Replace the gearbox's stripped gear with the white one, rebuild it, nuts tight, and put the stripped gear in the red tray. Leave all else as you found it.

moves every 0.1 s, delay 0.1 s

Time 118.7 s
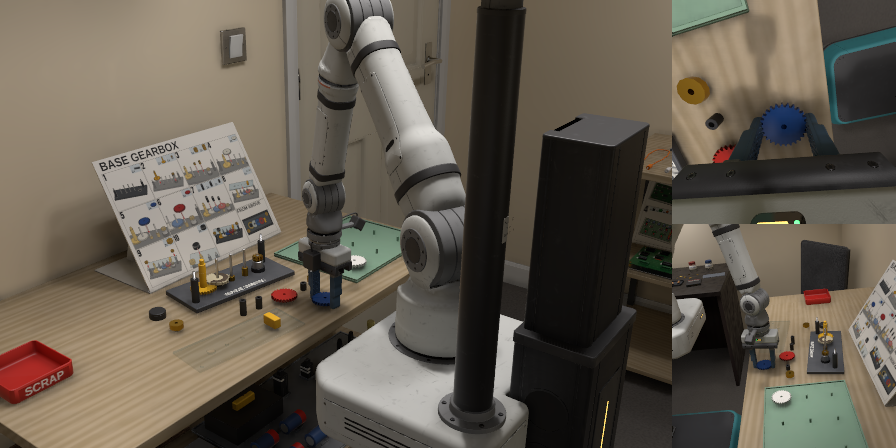C522 R494686605500600500568500427050e509541576

hold
hold
hold
R499495500
R500489500
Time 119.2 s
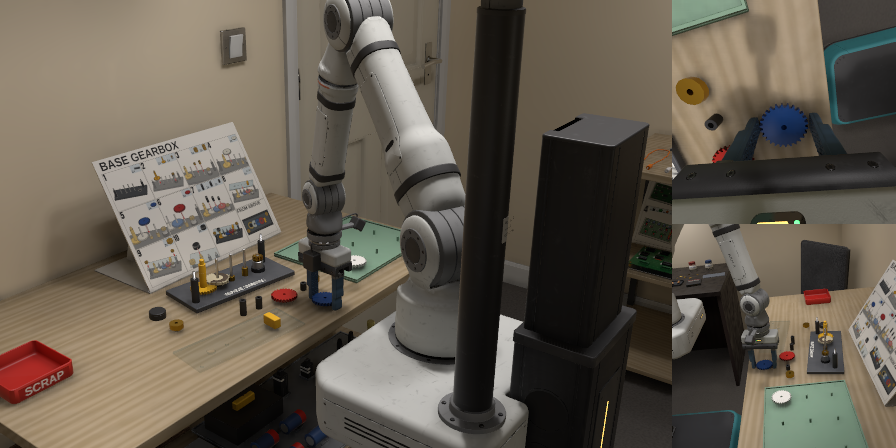C522 R494687605500600500568500427060e509541576

R500482499
R498477500500500500503
R485473504
R471472508
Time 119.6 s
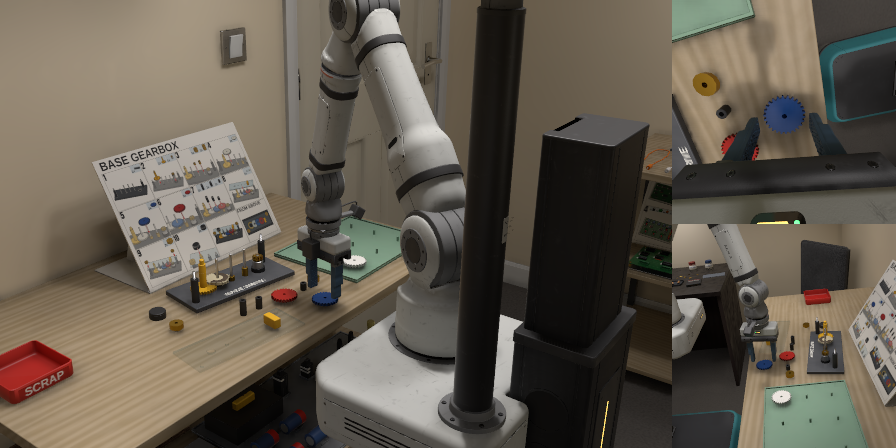C522 R493679605500600500568500427063e511537571

R458477511
R452483513
R449485514
R449486514
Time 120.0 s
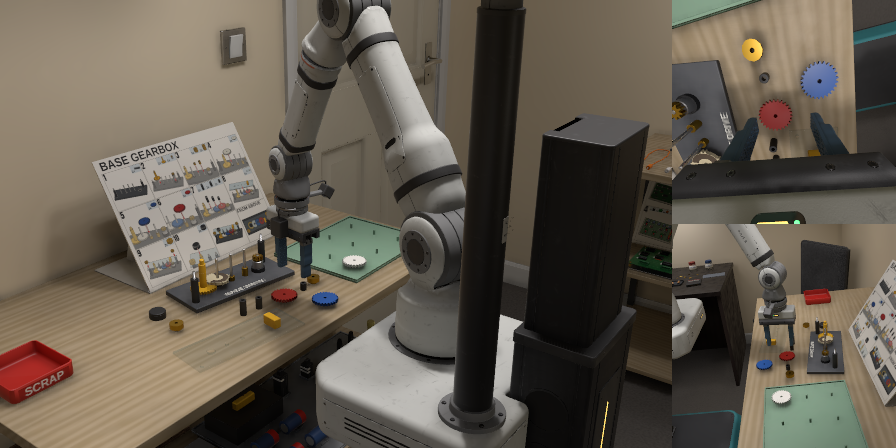C522 R475670610500600500568500427063e507535566

R449485514
R449486515
R448486515
R450488514
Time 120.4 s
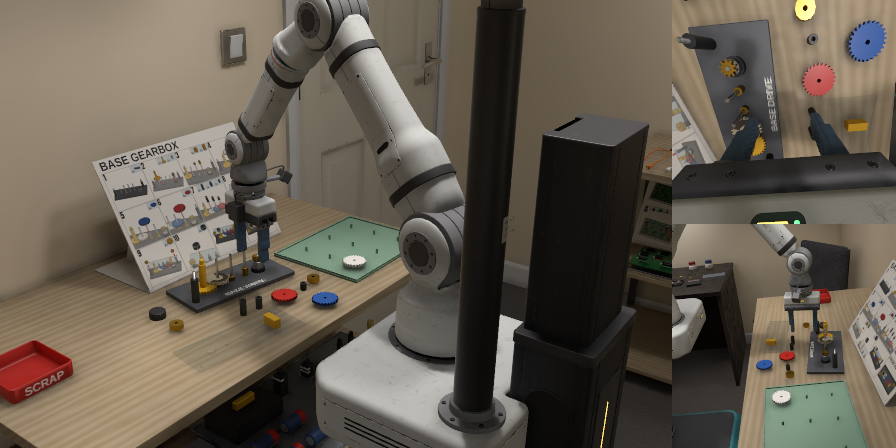C522 R454663616500600500568500427063e498539565

R457497511
R466508509
R481512505
R493509502
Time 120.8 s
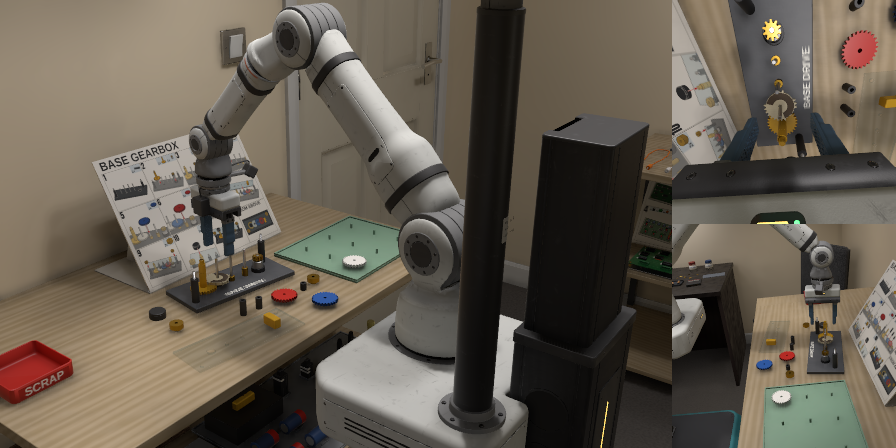C522 R437664620500600500568500427063e489546568

R500504500
hold
hold
hold
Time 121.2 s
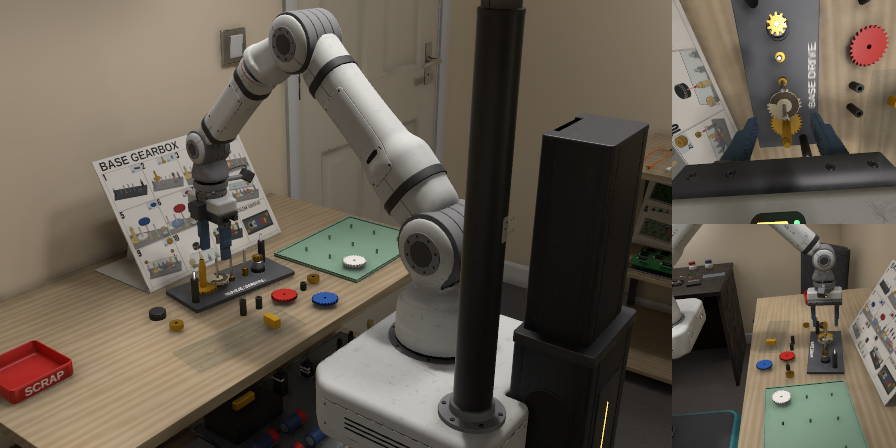C522 R436665620500600500568500427063e488548569

hold
hold
R500512500
R500524499
R501536499
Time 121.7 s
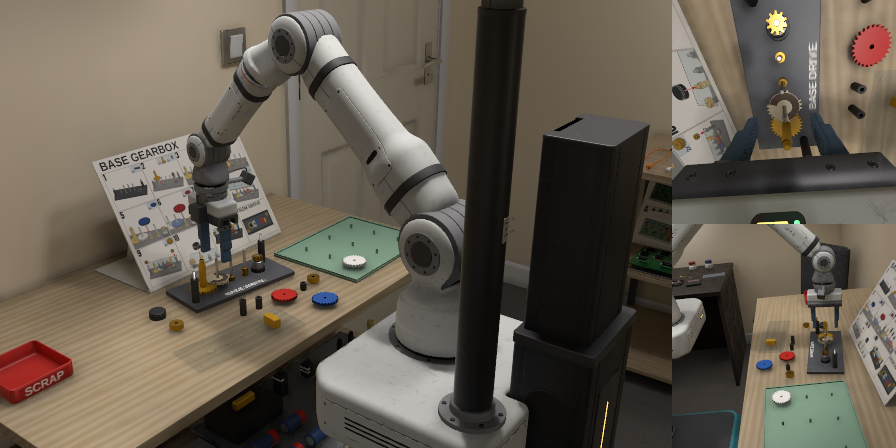C522 R436668620500600500568500427063e487549569

R501538500
R501528500
R500514500
R500504499
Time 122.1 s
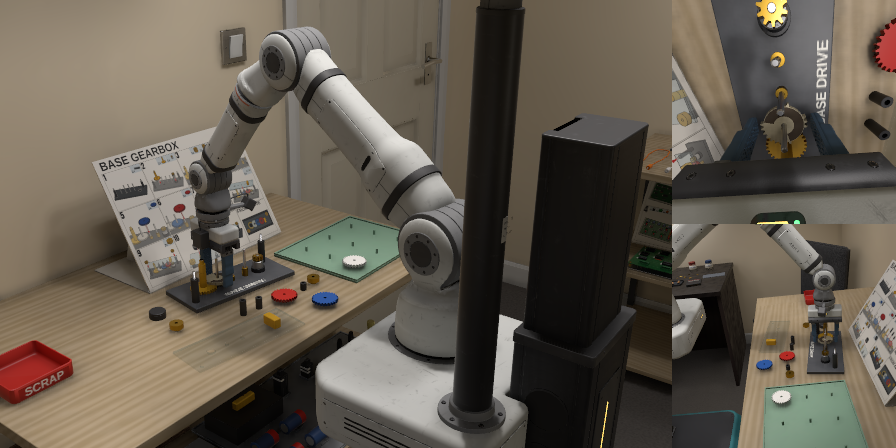C522 R436681620500600500568500427063e483556573

hold
hold
R500500500500500500460
R500500500500500500460
R500500500500500500460
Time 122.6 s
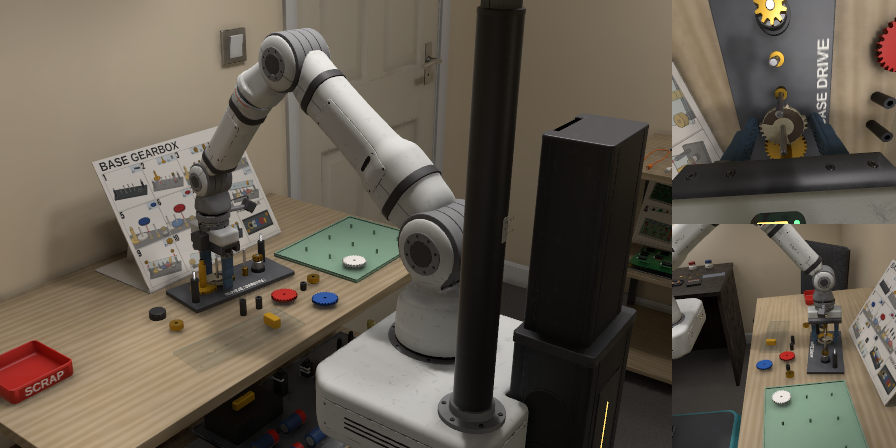C522 R436682620500600500568500427063e483557574

R500499500500500500460
R500499500500500500460
R500500500500500500490
R500500500500500500490
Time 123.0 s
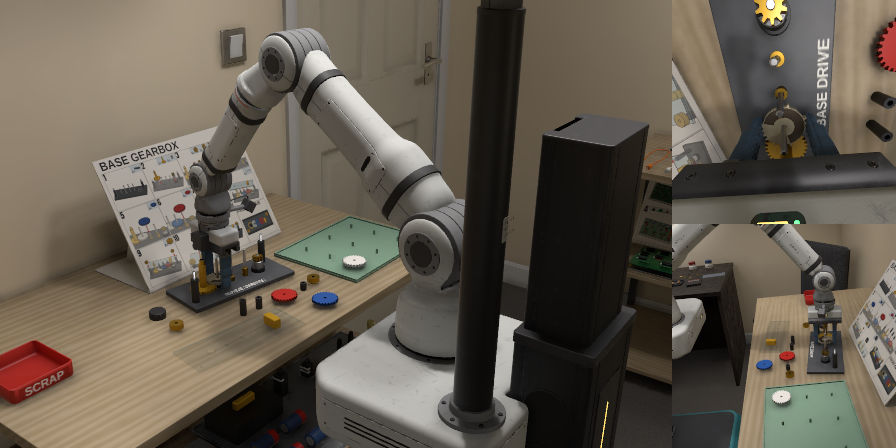C522 R436682620500600500568500427050e483557574

R500500500500500500490
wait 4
R500492500
R500484500
R500475500
R500470500
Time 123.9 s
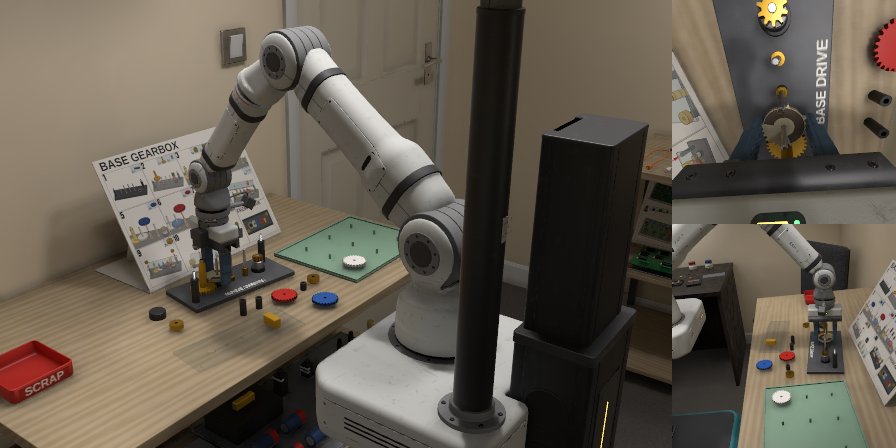C522 R436679620500600500568500427050e483555573

R500467500
R500467500
R500467500
R498469498
